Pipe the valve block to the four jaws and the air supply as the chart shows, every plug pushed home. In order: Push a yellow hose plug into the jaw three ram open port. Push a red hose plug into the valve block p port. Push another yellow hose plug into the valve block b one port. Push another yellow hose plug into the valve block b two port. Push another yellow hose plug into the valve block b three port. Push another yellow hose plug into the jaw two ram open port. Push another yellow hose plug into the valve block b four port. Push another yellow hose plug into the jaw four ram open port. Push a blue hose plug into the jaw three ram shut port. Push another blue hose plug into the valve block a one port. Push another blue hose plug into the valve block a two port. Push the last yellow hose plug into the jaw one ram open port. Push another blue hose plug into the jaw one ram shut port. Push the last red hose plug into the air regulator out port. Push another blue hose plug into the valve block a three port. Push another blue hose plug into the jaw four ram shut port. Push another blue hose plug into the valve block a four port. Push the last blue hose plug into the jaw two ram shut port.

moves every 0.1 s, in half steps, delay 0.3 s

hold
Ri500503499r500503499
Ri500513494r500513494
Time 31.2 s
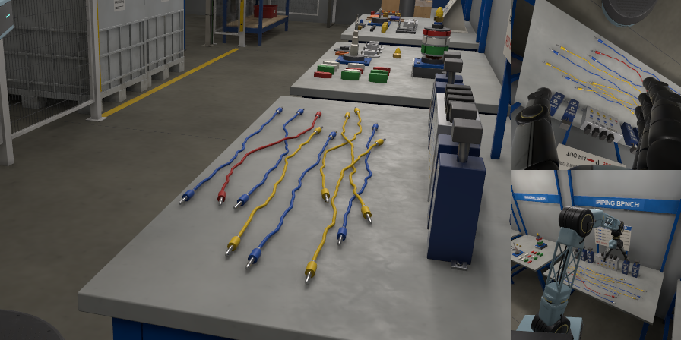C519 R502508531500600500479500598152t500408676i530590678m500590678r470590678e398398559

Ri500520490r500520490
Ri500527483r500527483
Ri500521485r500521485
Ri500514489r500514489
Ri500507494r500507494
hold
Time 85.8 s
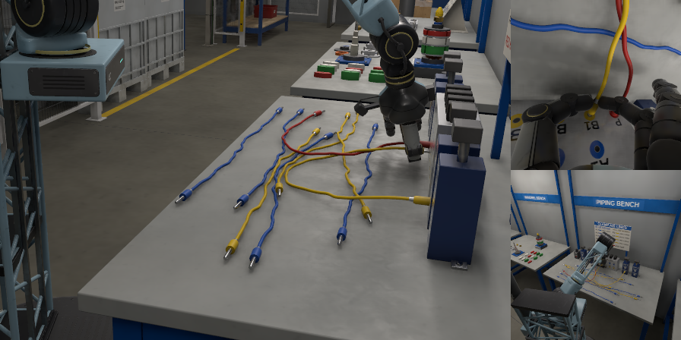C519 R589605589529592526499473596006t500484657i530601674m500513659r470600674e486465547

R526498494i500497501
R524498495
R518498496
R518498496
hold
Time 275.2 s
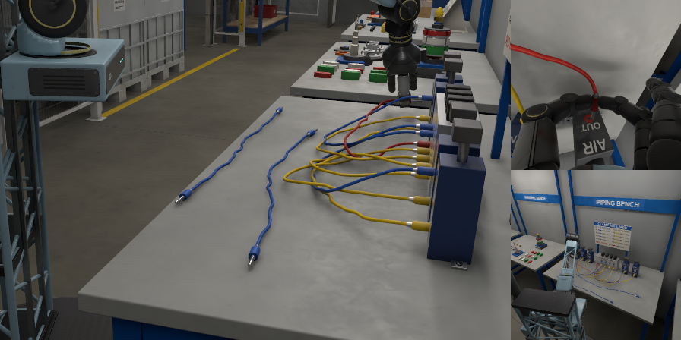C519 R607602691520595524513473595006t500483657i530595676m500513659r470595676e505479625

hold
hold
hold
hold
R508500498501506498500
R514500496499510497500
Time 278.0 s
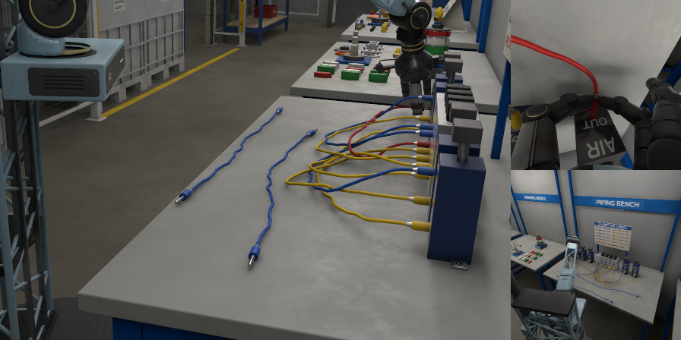C519 R616604689523594523516473595006t500483658i530595676m500513660r470595676e508486627

R492506502499482486500t500500499
R491508504498482487500t500499499m500501499
Rt500496500m500504500
R496502502499496497500t500496500i500514493m500506500r500513493
Ri500520489r500519490
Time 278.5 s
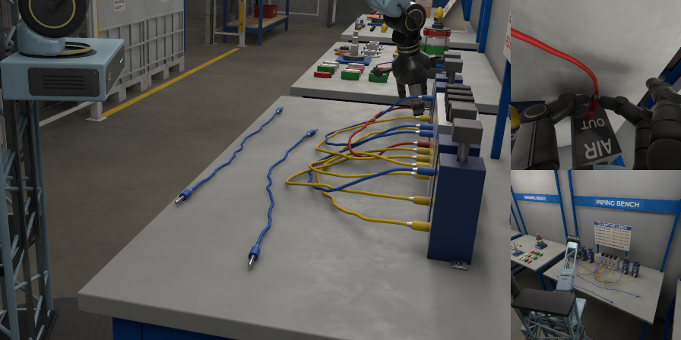C519 R615605690529592525502473596011t500480658i530595676m500514660r470595676e507483625

Rt500498500i500519488r500523486
Ri500515489m500501500
R501500498t500504500i500513490m500497500r500511490
R499500497t500506500m500495500
R499500497m500495500
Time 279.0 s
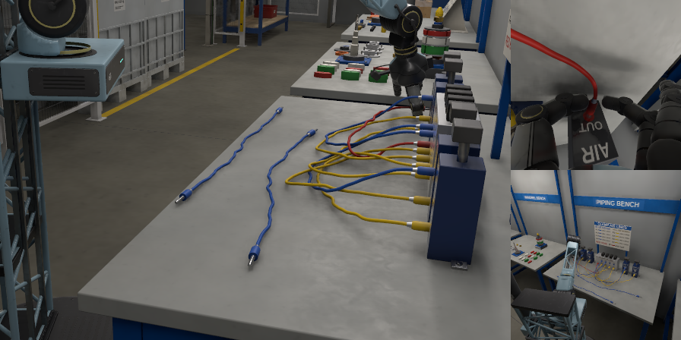C519 R614605690529592525500473596021t500476658i530616664m500520660r470618663e507482625

Rt500499500m500495500
R500500500m500495500
Rt500499500m500499500
R503500499t500506497i500498502m500493496r500504496
R506498497t500511495i500494505m500487492r500499500
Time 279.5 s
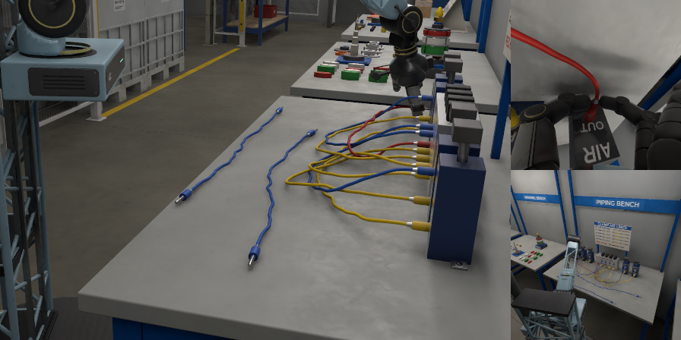C519 R614605690529592525500473596012t500478658i530625657m500514660r470619662e507482624

R511498497t500509496i500492507m500489494r500495504
R514498496t500508496i500492506m500488493r500495504
R516498495t500510495i500492506m500485491r500496503
R517496494t500511495i500492506m500482489r500497502
R520496493t500512494i500492505m500479487
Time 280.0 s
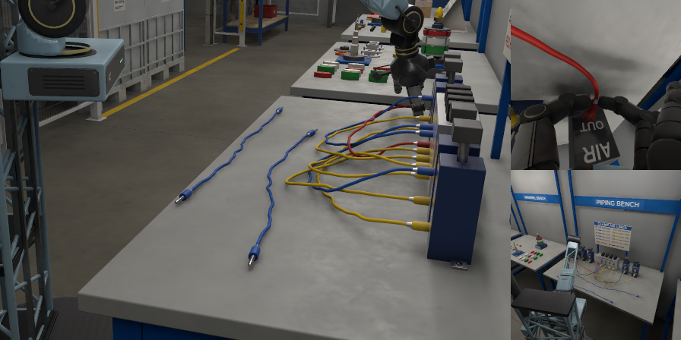C519 R615605690529592525500474596008t500481657i530618663m500513659r470612667e508483624

R525496493t500514493i500492505m500477485r500498501
R527496492t500515492i500493504m500476484r500498501
R528496491i500492504r500497502
R522496494t500514492r500496503
Ri500494503r500496502
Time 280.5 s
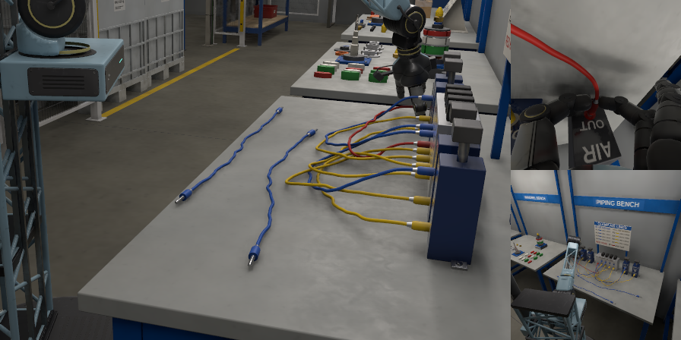C519 R617606689529592525500474596007t500482656i530606671m500513659r470608670e508485624

R515494494i500494503r500499500
R510494494
R509494496r500498501
Rr500495502
hold
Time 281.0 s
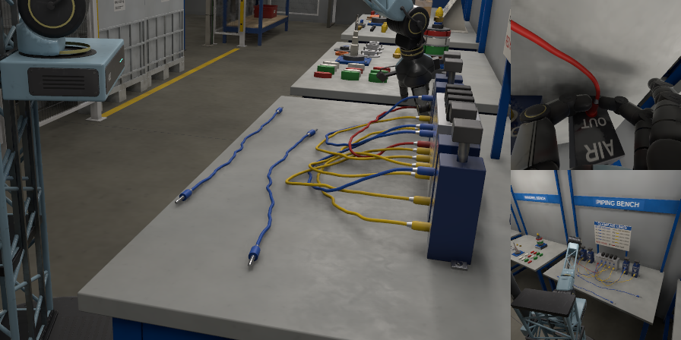C519 R618606689530592525500473596007t500482656i530596676m500513659r470604672e509486624

Rr500496502
Rr500495502
R507496495t500509495m500484491r500497501
R504498498t500501499m500497499r500501499
R501500498t500499500m500499500
R501500498m500500499r500503499
R498494496t500499500m500500499
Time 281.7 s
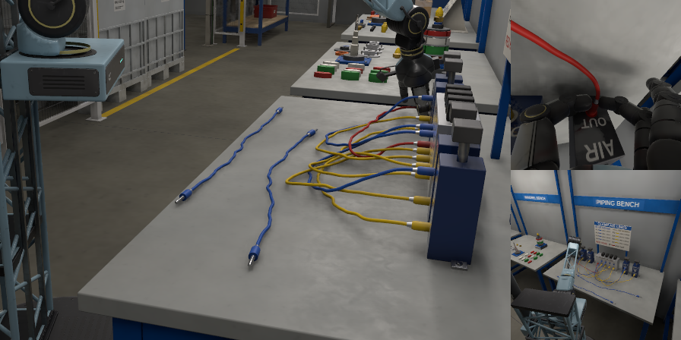C519 R618606689530592525500473596008t500482656i530595676m500513659r470596676e509485624

R488480493
R474462490500498500500t500496499m500503499
R458444485497490501500t500497500i500502499r500502499
R444430482496478502500t500498501i500515492m500505501r500513492
R429422476494464503500i500517491r500516490
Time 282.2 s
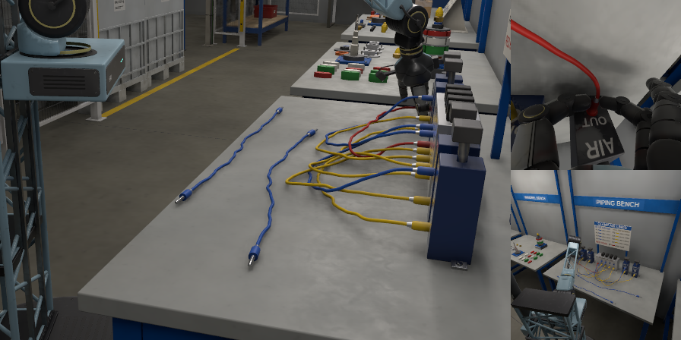C519 R616603688530592525500473596011t500480656i530595676m500515659r470600674e507480623

R419424465492454502500i500516490r500516489
R407440457491450504500t500500501i500514490r500513491
R399460447491450504500i500512491r500509493
R395482438491450504500i500509492m500501500r500506495
R395496434492452502500
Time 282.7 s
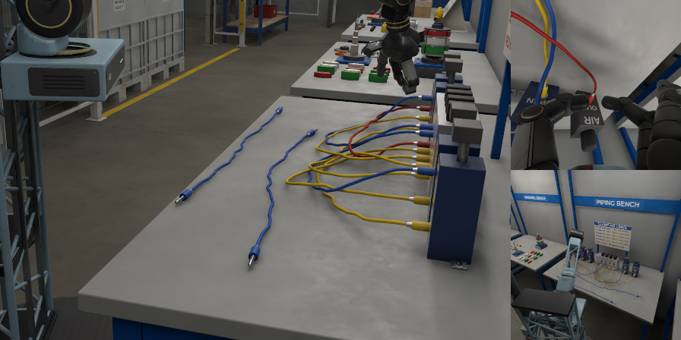C519 R598585681522593528473479594019t500477657i530613667m500520660r470616664e497460608

R396502432492452502500i500503497
R395502434490450501500e461462439
R395502434491450500500e458462444
R395504434491450500500
R393506433491452500500i500505496
